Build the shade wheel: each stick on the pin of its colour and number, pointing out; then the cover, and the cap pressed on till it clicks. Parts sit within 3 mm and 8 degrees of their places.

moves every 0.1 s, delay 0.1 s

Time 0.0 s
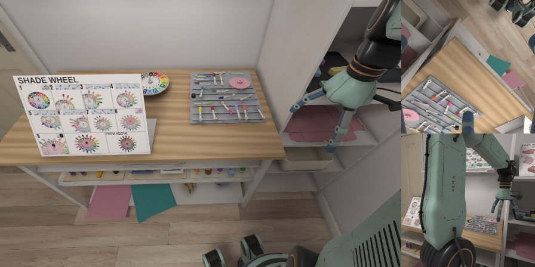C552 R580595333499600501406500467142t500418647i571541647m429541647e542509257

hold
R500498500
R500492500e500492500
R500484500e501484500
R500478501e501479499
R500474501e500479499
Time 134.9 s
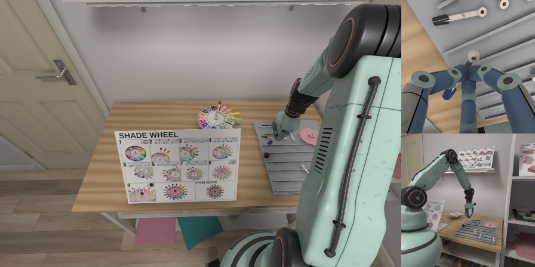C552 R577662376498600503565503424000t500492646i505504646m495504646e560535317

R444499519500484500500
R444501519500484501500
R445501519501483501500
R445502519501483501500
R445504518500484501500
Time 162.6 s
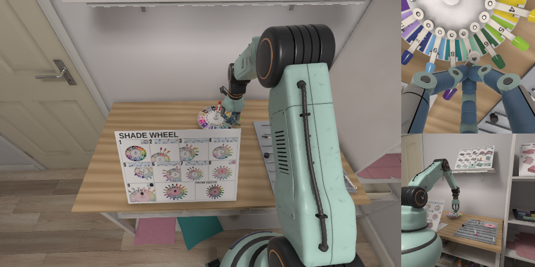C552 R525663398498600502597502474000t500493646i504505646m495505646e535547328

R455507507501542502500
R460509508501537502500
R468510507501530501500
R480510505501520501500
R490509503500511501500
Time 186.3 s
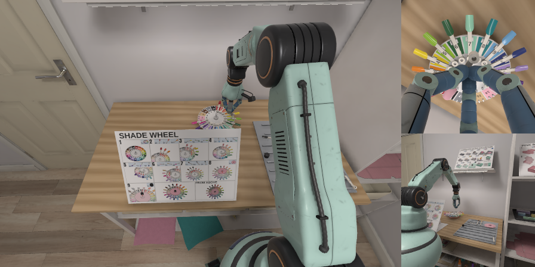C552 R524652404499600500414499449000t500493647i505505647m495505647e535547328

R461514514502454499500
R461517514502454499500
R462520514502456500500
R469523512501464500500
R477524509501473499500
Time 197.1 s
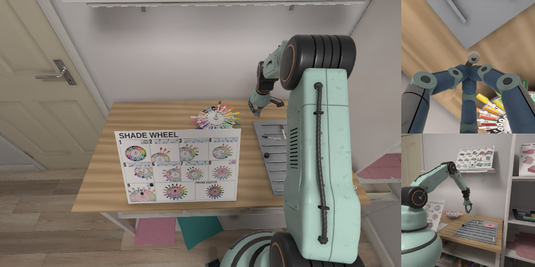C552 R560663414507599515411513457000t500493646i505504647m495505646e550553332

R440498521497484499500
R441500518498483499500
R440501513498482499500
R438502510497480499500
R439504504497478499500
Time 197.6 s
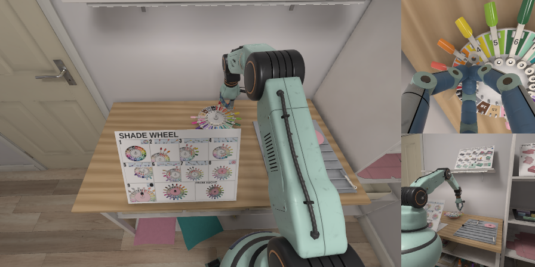C552 R526663423505599511431512429000t500493646i505504647m495505646e534564338

R442506498497478499500
R451509492497480500500
R462512488498483500500
R477511490499488500500
R489509494499494500500
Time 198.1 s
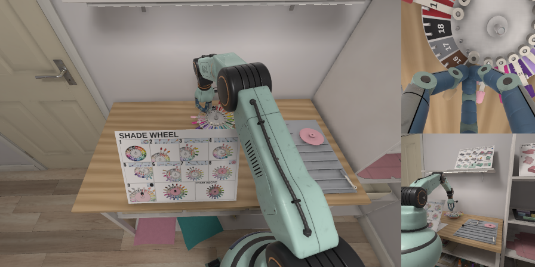C552 R501668419504600508461509409000t500493646i505504647m495505646e522570337

R496506498
hold
hold
hold
R500502500500499500500
R500503500
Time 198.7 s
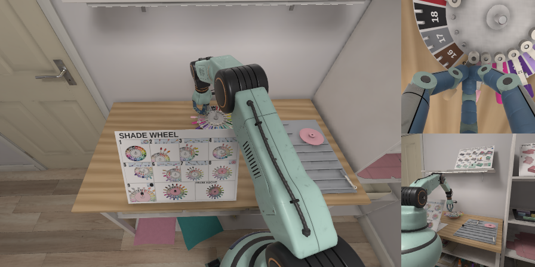C552 R501670418503600508462508408000t500493646i505504647m495505646e521571337

R500503500
R500502500
R500503500
R500504500
R500505500
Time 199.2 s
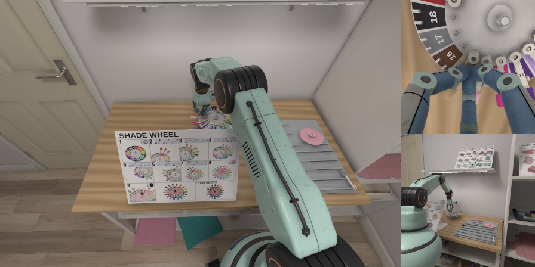C552 R501672418503600508462508408000t500493646i505504647m495504646e521572338

R500504500
R500503500
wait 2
Rt500524484i472482474m527483475
Rt500513492i484489487m515490488
Rt500498498i501499497m499499498
Rt500493500i507503500m493502501
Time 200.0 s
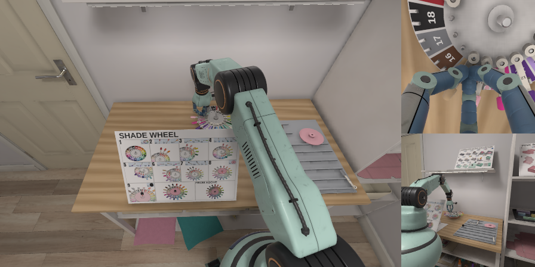C552 R501672418503600508462508408000t500492646i506504646m494504645e521572338

Rt500492501
Rt500493502
Rm496502501
Rt500500501i504502501
Rt500501500i504502502m496502501
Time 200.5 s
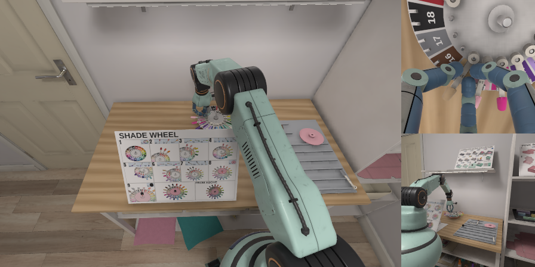C552 R501673418503600508462508408010t500484647i510506645m490507646e521573338

Ri504502502m496501501
Ri505502502
R500498500m497500501
R501492500i505503502
R506484497501502500500m500499500
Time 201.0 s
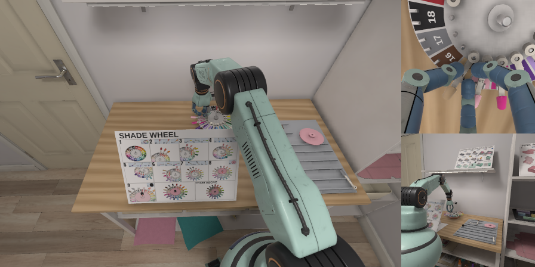C552 R501671418503600507462508408015t500486647i513507647m486508647e521572338

R515476492501505500500i500500501m502499500
R528473485501509500500t500498500i500500499m501500500
R542476479502514501500m500501500
R550481475503517501500i500500499
R554486475503518501500
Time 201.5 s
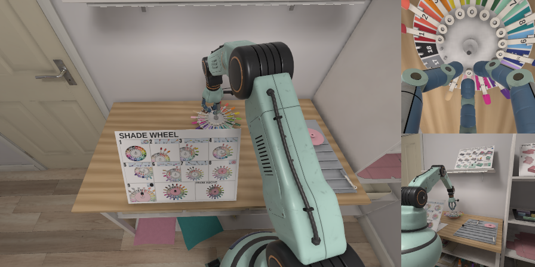C552 R521658408504599512441512420016t500484647i514508646m486508647e530551330

R555490477502518501500
R557493478502518501500
R557496480503518502500
R559499482503519502500
R559501484502518502500
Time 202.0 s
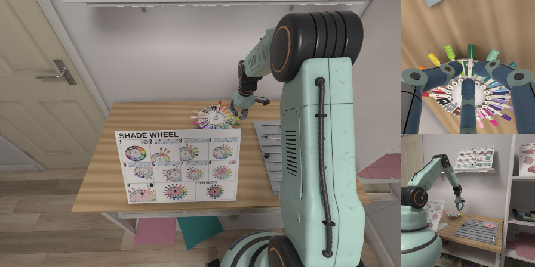C552 R550655398505599515418513444016t500484647i514508646m486508647e545538321

R559504486502518502500
R558508488503518502500
R558511490503518502500
R557516492503518502500
R555521494503517502500
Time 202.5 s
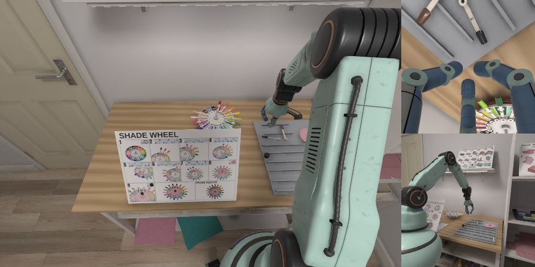C552 R586662392506598519403510479016t500484647i514508646m486508647e561538320

R548525496503514501500
R537528497502511501500
R523526498501507501500
R511520500501503500500
R503511500
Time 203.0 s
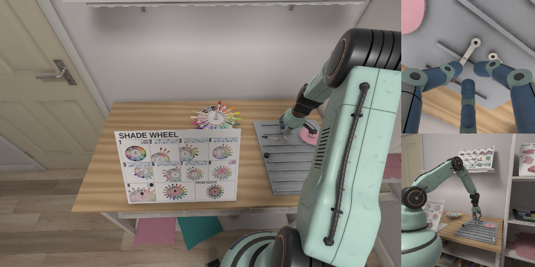C552 R600674391507598521401508493016t500484647i514508646m486508647e572547325

R501504500
hold
hold
hold
R499502500
R499505499500501500500
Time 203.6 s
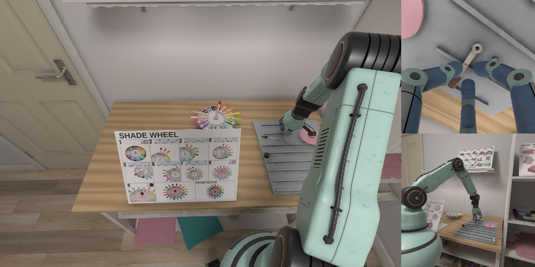C552 R600675391507598521401509493016t500484647i514508646m486508647e572548325

R500510499
R500512500
R500510500
R500507500
hold
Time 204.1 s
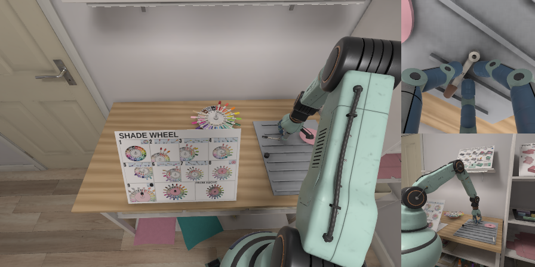C552 R600680390507598521401508494016t500484647i514508646m486508647e573551327

hold
Rt500505500i496498500m505497500
hold
Rt500505500i496498500
Rt500505500i496497500m505497500
Rt500505500i496497500m505497500
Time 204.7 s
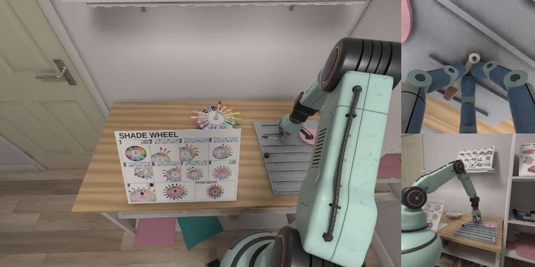C552 R600680390507598521401509494007t500489647i510506647m491505647e573551327

Rt500506500i496497500m505497500
Rt500502499i499499499m502498498
Rt500510494i487492491m514491490
Rt500519487i476486480m525484479
Rt500525482i469482472m531481470
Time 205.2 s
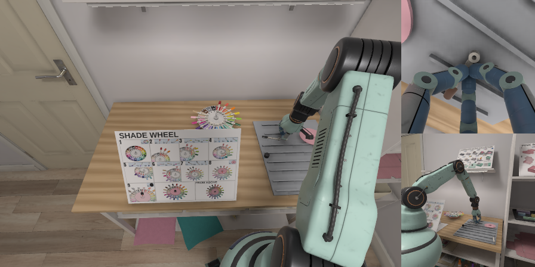C552 R600680390507598521401509494000t500493646i506505646m495505646e573551327

Rt500525482
hold
hold
hold
hold
R500497500
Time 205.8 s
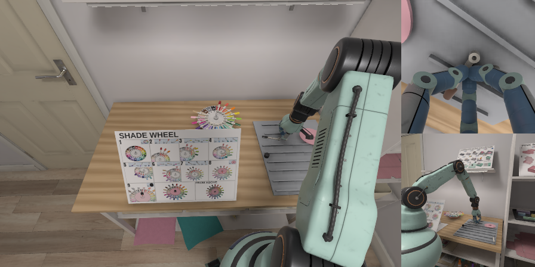C552 R600680390507598521401509494000t500493646i505505645m496504646e573551327

R500493500
R500488500
R500486500
R500491500
hold
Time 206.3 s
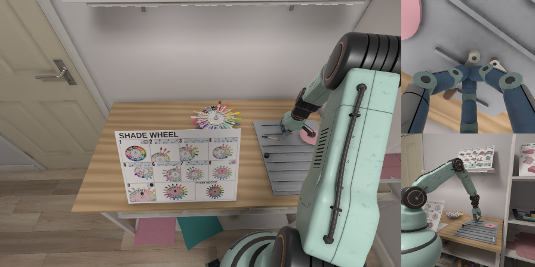C552 R600675391507597521401509494000t500493646i505505645m496505646e572548325

hold
R498495502
R495489505499499499500
R486484513499496499500
R475481523498494499500
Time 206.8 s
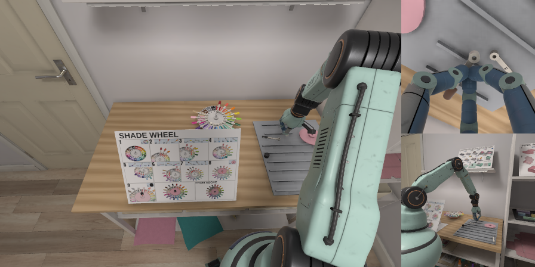C552 R596670395507598520401509490000t500493646i505505645m496505646e570546325

R463482531497491498500
R454485537497488498500
R449489537497487498500
R446491534497487498500
R444494530497487498500
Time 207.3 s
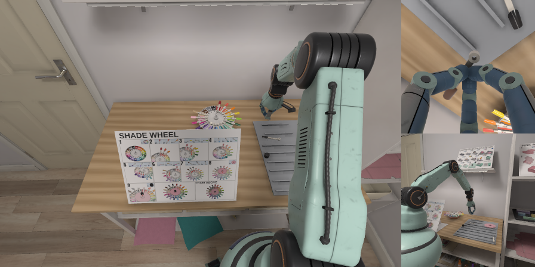C552 R572663411507598516405512470000t500493646i505505645m496505646e556551331

R441497527497487498500
R439499523497487499500
R439501519497487499500
R438502515497486499500
R437504511497486499500
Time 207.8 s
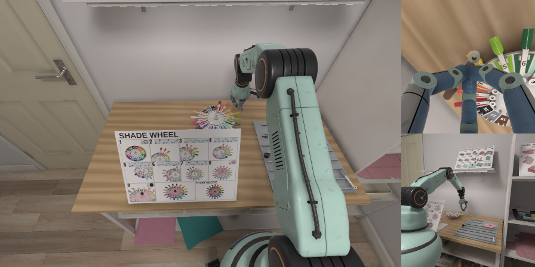C552 R539663423507599511417512446000t500493646i505505645m496505646e540563337

R436506506497487500500
R438507503497488500500
R447508500497489500500
R456510498498491500500
R472510498499495500500
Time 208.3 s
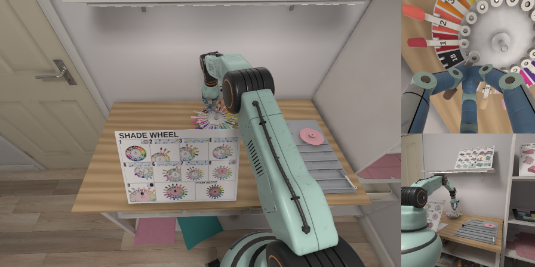C552 R508667424506600507431509429000t500493646i505505645m496505646e524576340

R485509499500497500500
R494506499
hold
R500500500
hold
hold
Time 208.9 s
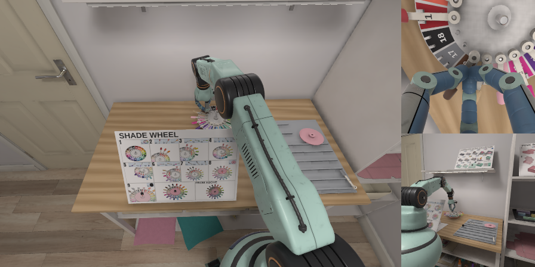C552 R503669424506600507433509427000t500493646i505505645m496505646e522578340

R500501500
R500502500500501500500
R500503500
R500503500
R500503500
R500503500
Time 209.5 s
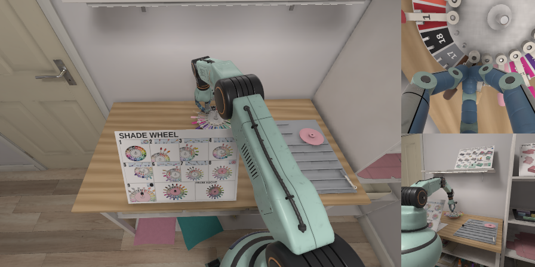C552 R503671424506600507432509427000t500493646i505505645m496505646e522579340

R500504500
R500505500
hold
R500501500
hold
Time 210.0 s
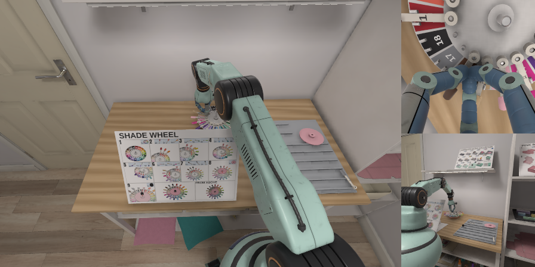C552 R503672424506600507432510427000t500493646i506505645m496505646e522580340

hold
Rt500523484i474484477m527482475
Rt500512492i486490489m515490488
Rt500498499i501499499m499499498
Rt500493500i506502501m492503500
Rt500493501m493503501
Rt500493501
Rt500497501i503502501m496502502
Rt500500501m497501501
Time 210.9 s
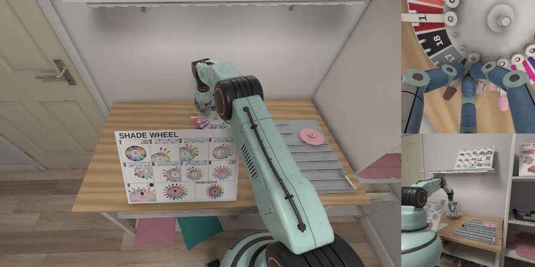C552 R503672424506600507432509427010t500485646i510506646m490507646e522580340

Rt500501500i503502501m496501501
hold
Ri504502502m497500501
Rm497499501
hold
R500497500i504503502
R500492500
R505483497i504502502
R514474491500501500500i500499500m501499500
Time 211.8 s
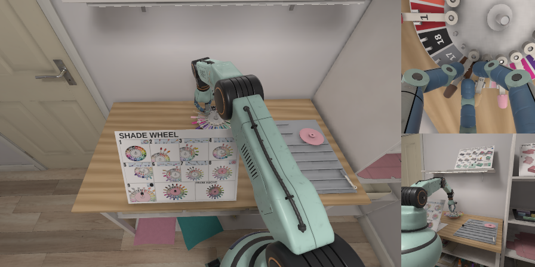C552 R504669423506600507432509427015t500486646i514509648m485507647e523577339

R526469483500503500500t500498500i500500499m500501499
R538471475499505500500m501501499
R547475470499506500500i500500499
R549480468499506500500
R551484467499506500500
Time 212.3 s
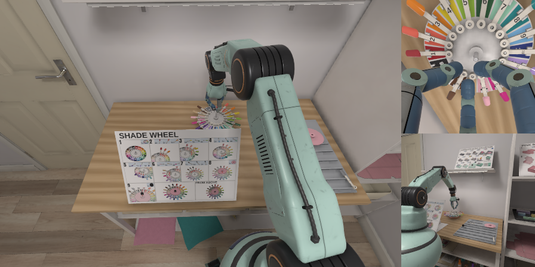C552 R522655412506600507427509433016t500484647i514508647m486508646e533550330

R552487466499506500500
R553490465499506499500
R553492466499506499500
R553493466499506500500
R553495466499507500500
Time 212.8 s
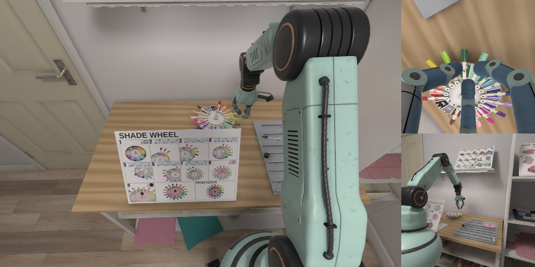C552 R551649393507600506419509442016t500484647i514508647m486508646e547534317

R553496465499507500500
R553498465499506499500
R553499466499506499500
R554501466499506500500
R553502466499506500500
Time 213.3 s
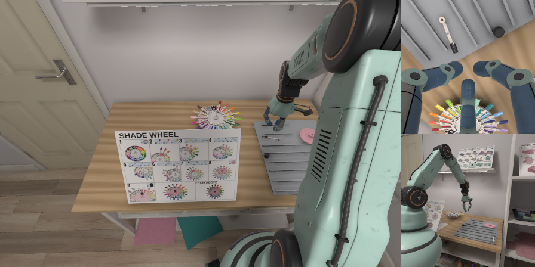C552 R581647374507600505413508452016t500484647i514508647m486508646e559527308

R553504466500506499500
R552505466500507499500
R553507466499507499500
R552509467499506499500
R552511467500506499500
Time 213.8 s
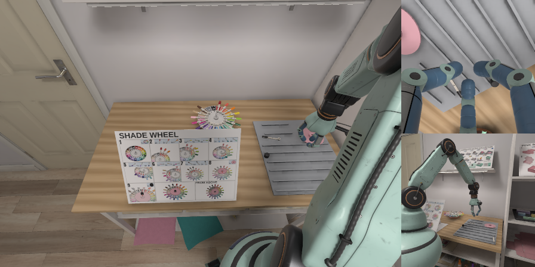C552 R613651353508600503407508464016t500484647i514508647m486508646e572526302

R552514467500506499500
R551517467499506500500
R549520469499506500500
R548525470500506499500
R541529474500505499500
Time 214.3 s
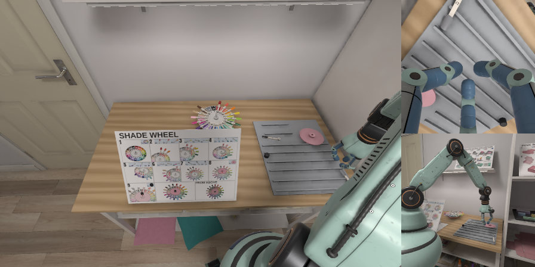C552 R638660337507600502404508474016t500484647i514508647m486508646e591533299

R531531480500504499500
R520528488
R509521495
R503512498
hold
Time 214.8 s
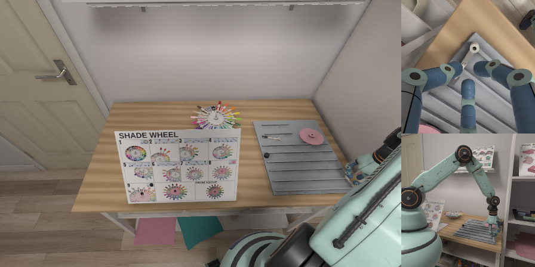C552 R651674329508600502403508479016t500484647i514508647m486508646e601542300

hold
R499500500
hold
R500494500
R500484500
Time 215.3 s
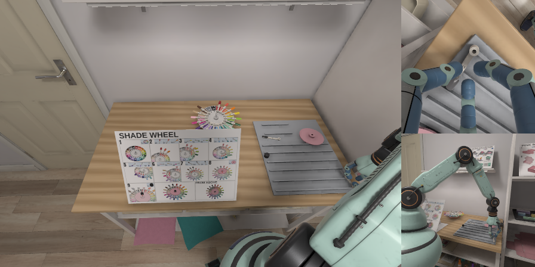C552 R650674329508600502403509479016t500484647i514508647m486508646e601541299

R500477500
R500474500
R500480500
hold
hold
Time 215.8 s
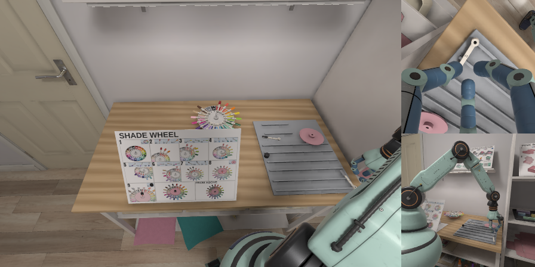C552 R651663329509600502403509479016t500484647i514508647m486508646e596535296

hold
hold
R500501500
R500504500
R500508500
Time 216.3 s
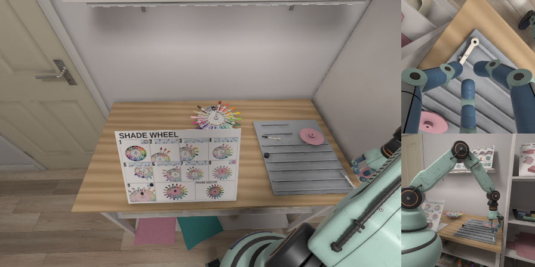C552 R651664329508600502403509479016t500484647i514508647m486508646e597536296

R500513500
R500517500499501500500
R501519501
R500519501
R500519500
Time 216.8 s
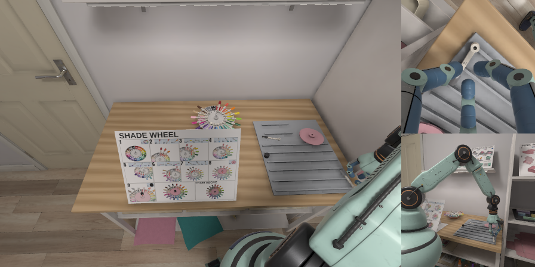C552 R651673329508600501403508479016t500484647i514508647m486508646e600541300

R500517499
R500514500
R500510500
R500506500
hold
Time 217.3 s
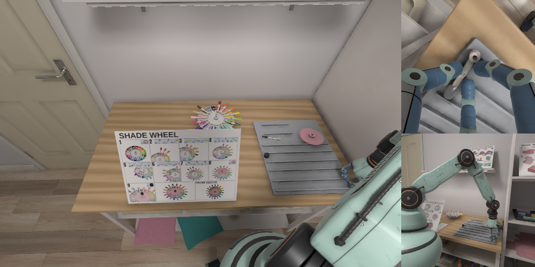C552 R651680329508600501403508479016t500484647i514508647m486508646e603545302

hold
Rt500505500i496498500m504498500
hold
Rt500505500i496498500m504498500
Rt500505500i495497500m504497500
Rt500505500m504497500
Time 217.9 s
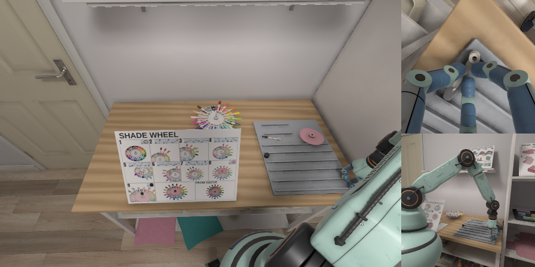C552 R651680329508600501403509479007t500489647i510506647m490506647e603545302

Rt500505500i495497500m504497500
Rt500505500i495497500m501499500
Rt500509495i487492492m512493492
Rt500520487i474485479m526485480
Rt500528480i467480468m534480469
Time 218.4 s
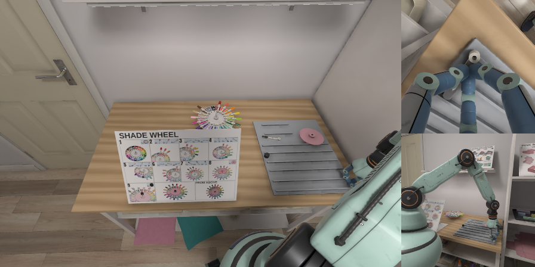C552 R651679329509600501403509479000t500493647i506505647m493505647e603545302

hold
R500501500
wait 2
R500500500
R500498500
R500494500
R500488500
R500485500
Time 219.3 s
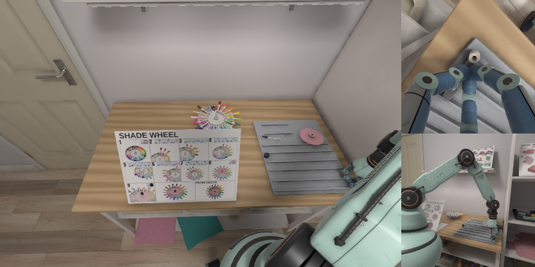C552 R651678329508600501403509479000t500493647i505505647m495505646e602543301

R500490500
hold
hold
hold
R498495502
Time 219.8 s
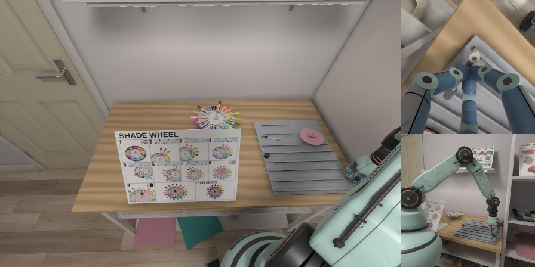C552 R651674329508600501403509479000t500493647i505505647m495505646e601542300

R495489506500499500500
R487484515
R478482525500499500500
R469482535500498500500
R462484543500497500500
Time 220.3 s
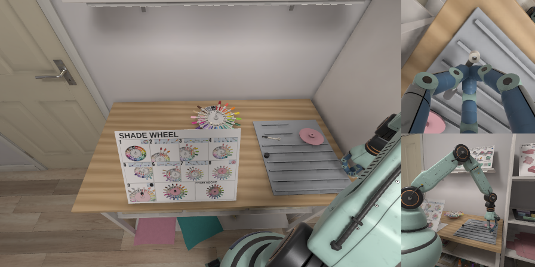C552 R639665342509600502403509476000t500493647i505505647m495505646e592537303

R459487545500497500500
R457489545500498501500
R455491545500498501500
R454493544501497500500
R452495543501497500500
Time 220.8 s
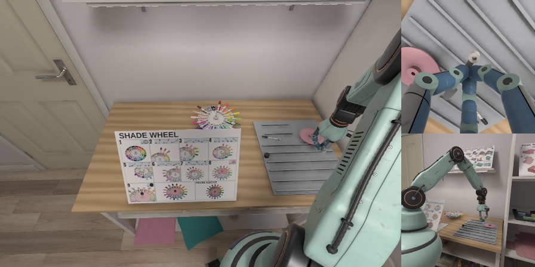C552 R617660365509600502404509472000t500493647i505505647m495505646e577536312

R452496541500497501500
R451497541500497501500
R450498539501497501500
R449499538501497501500
R449500537501497500500
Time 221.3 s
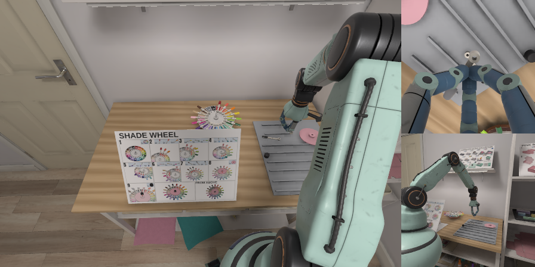C552 R586659389508600502406509466000t500493647i505505647m495505646e563540321

R447500536501497500500
R446501535
R446502533501498501500
R445503531501497501500
R445503530501497500500
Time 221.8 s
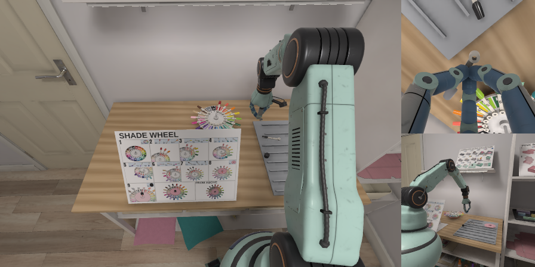C552 R559659405508600503408509462000t500493647i505505647m495505646e549549330

R444504529500497500500
R442505529500497501500
R442507527501497501500m531480471
R442509525501497500500
R444510523501498500500
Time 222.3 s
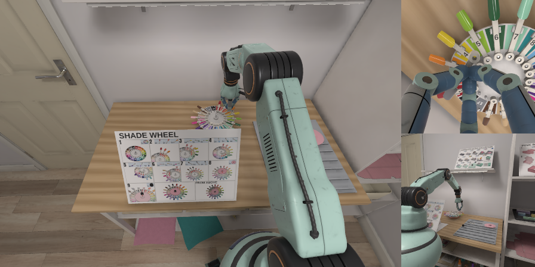C552 R527662420508600504410509457000t500493647i505505647m495505646e534567338

R451511520501498501500
R461512515501498501500
R474512509
R487510505
R495506502
